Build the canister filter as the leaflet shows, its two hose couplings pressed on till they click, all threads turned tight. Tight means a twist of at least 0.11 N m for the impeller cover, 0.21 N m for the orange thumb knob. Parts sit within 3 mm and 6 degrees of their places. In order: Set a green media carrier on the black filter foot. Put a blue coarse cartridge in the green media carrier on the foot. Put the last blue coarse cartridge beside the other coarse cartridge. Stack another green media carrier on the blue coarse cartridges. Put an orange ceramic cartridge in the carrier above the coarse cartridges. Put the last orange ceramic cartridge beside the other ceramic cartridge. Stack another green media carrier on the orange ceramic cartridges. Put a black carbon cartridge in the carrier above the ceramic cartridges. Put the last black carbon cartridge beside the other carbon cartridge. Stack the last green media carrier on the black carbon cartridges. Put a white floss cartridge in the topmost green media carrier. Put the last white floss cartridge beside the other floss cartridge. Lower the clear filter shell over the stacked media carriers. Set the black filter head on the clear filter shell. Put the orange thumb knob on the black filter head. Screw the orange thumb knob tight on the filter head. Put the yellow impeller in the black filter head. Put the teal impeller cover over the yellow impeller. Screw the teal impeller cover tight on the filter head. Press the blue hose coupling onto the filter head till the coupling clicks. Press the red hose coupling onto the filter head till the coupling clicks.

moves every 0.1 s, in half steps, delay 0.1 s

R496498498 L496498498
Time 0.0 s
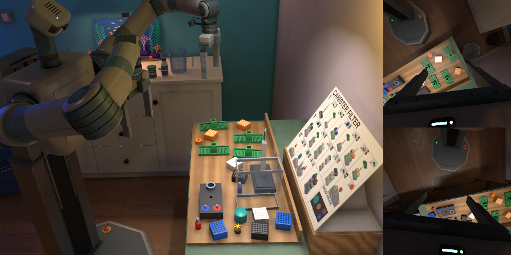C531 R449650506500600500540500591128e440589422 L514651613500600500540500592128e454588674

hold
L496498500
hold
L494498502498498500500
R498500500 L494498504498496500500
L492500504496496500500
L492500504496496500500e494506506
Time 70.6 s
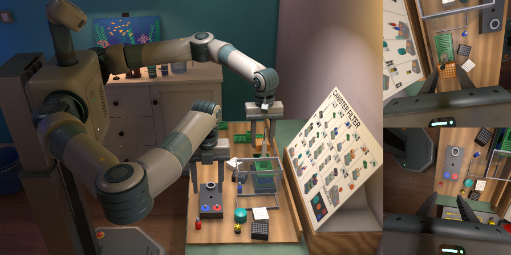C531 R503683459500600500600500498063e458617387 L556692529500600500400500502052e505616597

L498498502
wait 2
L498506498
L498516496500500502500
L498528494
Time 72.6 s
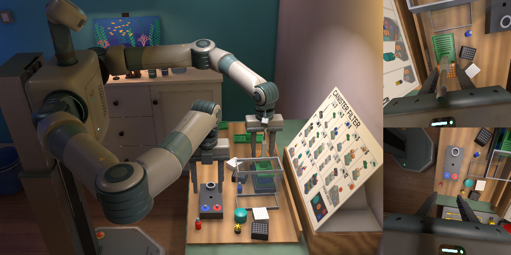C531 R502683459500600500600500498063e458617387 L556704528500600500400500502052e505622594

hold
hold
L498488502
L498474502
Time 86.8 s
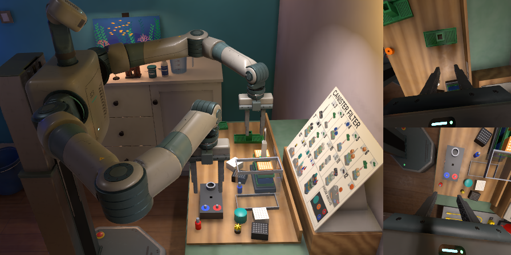C531 R503683459500600500600500498063e458616387 L554701565500600500600500494046e499622627

L494532622500502500500e464520578
L495534604500502502500e469518562
L496532572
L498530542500502500500
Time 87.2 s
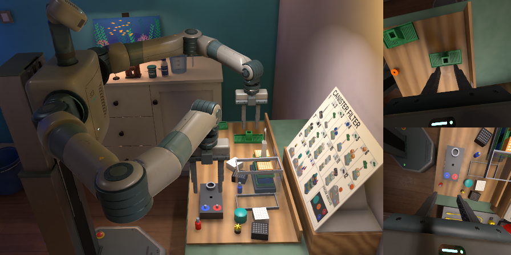C531 R502683460500600500600500498063e458616387 L554707586500600500600500493043e493625643

L497520516
L498510506
hold
hold
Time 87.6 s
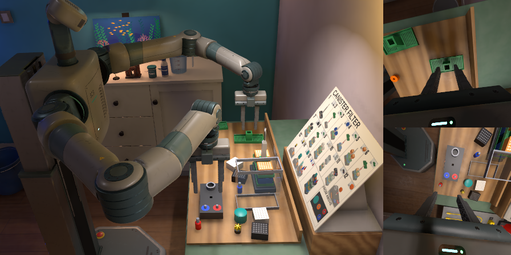C531 R503683460500600500600500498063e458616387 L554710589500600500600500492043e491627646

hold
hold
hold
L498498498
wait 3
L498510500
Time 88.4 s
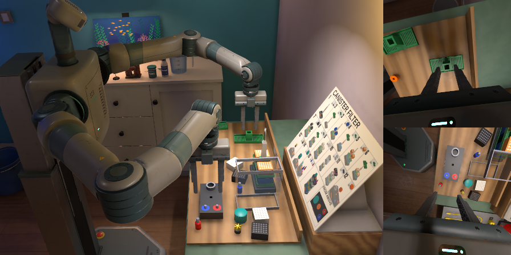C531 R503683460500600500600500498063e458616387 L554710589500600500600500492043e491627646

L498522498
L496540498
L496548500
L496548500
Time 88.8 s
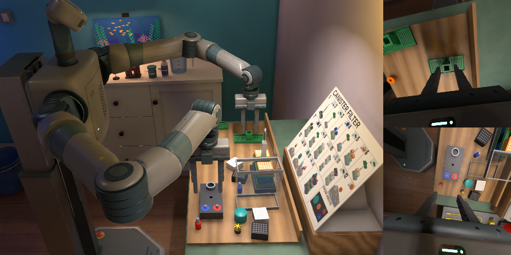C531 R503683460500600500600500498063e458616387 L554715589500600500600500492043e491629645

L498538500
hold
hold
L498500500
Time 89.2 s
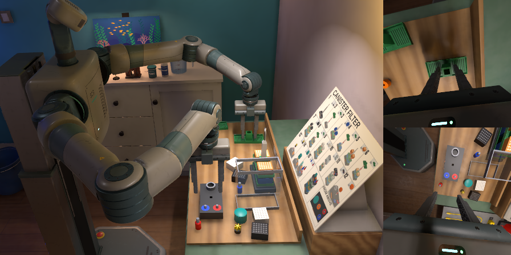C531 R503683460500600500600500498063e458616387 L554721589500600500600500492043e492633644

L498498500500500500483
hold
L498498502
hold
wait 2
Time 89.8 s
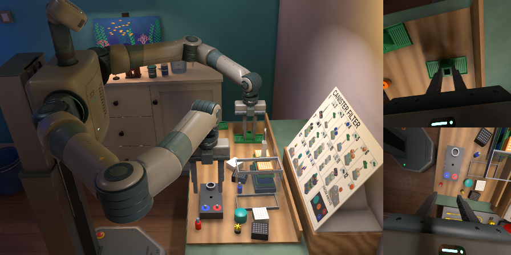C531 R503683460500600500600500498063e458616387 L554721589500600500600500492028e492633644

L498484500
L494468496500502500500
L481448483500510500500
L466434468500520500500e500462502
L449424449500532500500e506454496
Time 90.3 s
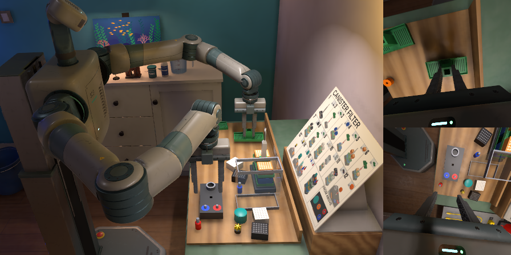C531 R503683460500600500600500498063e458616387 L553717588500600500599500490028e491631645

L435418435500540500500
L426420426500544500500
L424420424500546502500
L424422422500546502500
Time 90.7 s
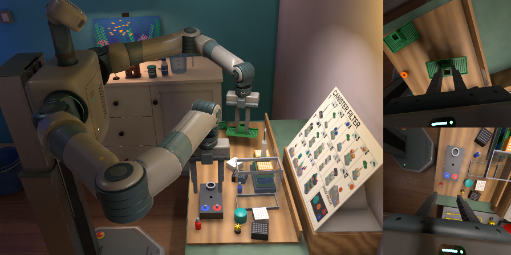C531 R502683460500600500600500498063e458616387 L544705579501600500596499472028e492623645

L424422422500546502500
L428424422500546502500
L434422425500546500500e516454457
L444424425500548500500e517454449
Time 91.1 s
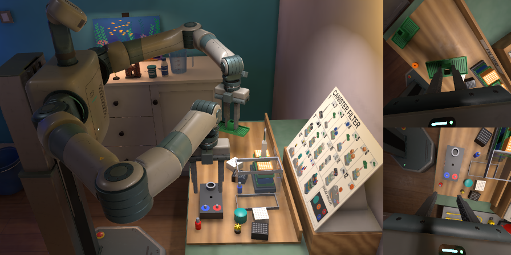C531 R503683460500600500600500498063e458616387 L532692565500600500585500447028e494616640

L456424428500548500500e517456445
L472428427498546502500e517464443
L486432431498546502500
L507434434500546502500
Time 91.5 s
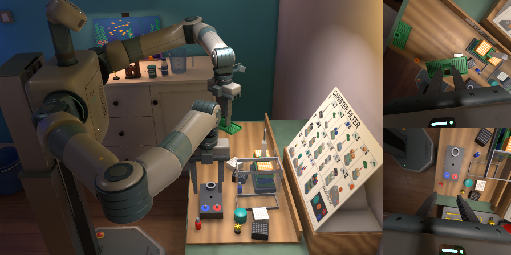C531 R502683459500600500600500498063e458616387 L522677551500600500563500422028e496608631

L523436435500546500500
L545438438500546500500
L565442441498546500500
L585446442498546500500
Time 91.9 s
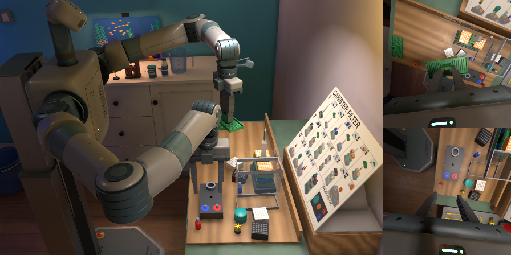C531 R503683459500600500600500498063e458616387 L526666539500600500539501408028e499603619

L595450445500546498500e513488401
L592458451500542498500e509486401
L582466458500536498500
L562484469500528498500
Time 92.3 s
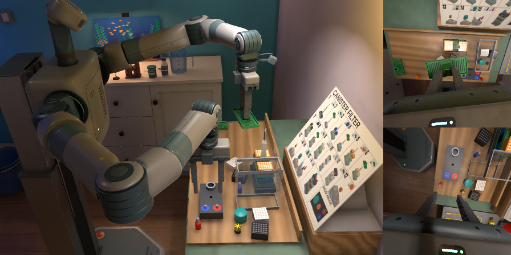C531 R503683459500600500600500498063e458616387 L542658528499600500513500401028e502600603

L543498480500520496500
L524510491
L510514497
hold
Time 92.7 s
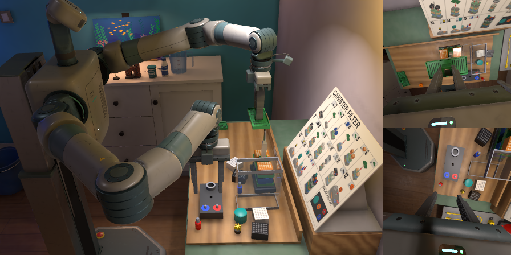C531 R503683459500600500600500498063e458616387 L550656524499600501499501400028e502601593

L498504502
hold
hold
hold
hold
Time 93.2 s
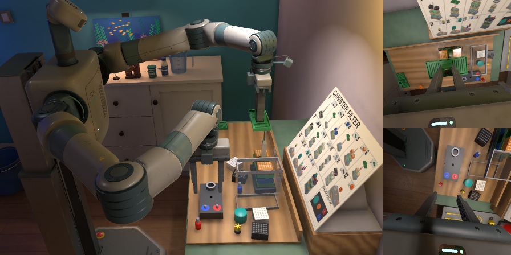C531 R502683459500600500600500498063e458616387 L551658523500600500498500400028e503602593

L496498506
hold
hold
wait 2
L506500494
